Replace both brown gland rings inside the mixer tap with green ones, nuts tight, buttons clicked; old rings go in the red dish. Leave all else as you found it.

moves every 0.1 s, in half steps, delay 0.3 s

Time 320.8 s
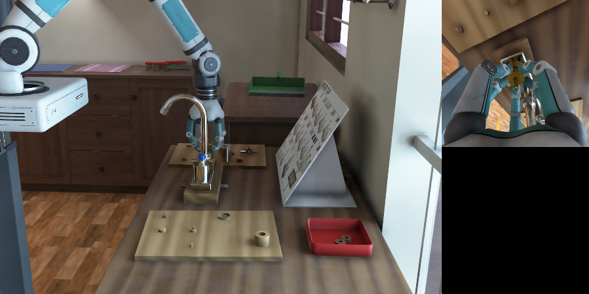C517 R489614617499600500508500400027t500479647i521493646m512519646r488517646l480494647e429472594

R501496498500606500500
R499498497500596500500
R499498497498558499500
hold
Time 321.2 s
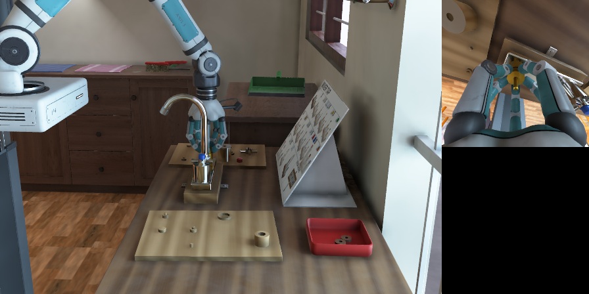C517 R489614617499600500436500423027t500479647i521493646m512519646r488517646l481494647e429472594

R499498497500502500500m492482490r508484491l518505490
hold
hold
Rt500510496i487504494m494487494r506489494l513504494
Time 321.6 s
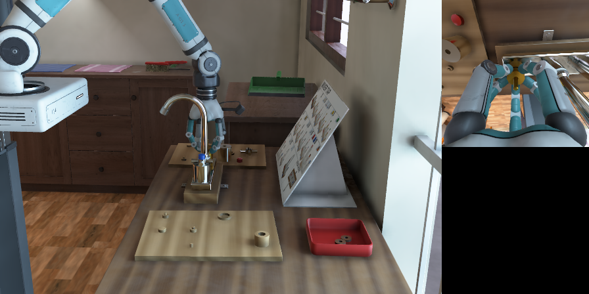C517 R489614617500600500413500450027t500479647i521493646m512519646r488517646l481494647e429472594

Rt500503499i496501498m498496498r502497498l504501498
Rt500499500i501500500m501500500r500501500l499500500
hold
R499498497500498500500t500499500m501500500r499500500
R499498497500492500500i501500500m501500500r499500500l500500499
R499498497500456500500t500497499i503499499m502502499r498502499l497499499
R499498497500418500500t500496499i504499499m503503499r498503499l497499499
R497498497500398500500i503499499l497499499
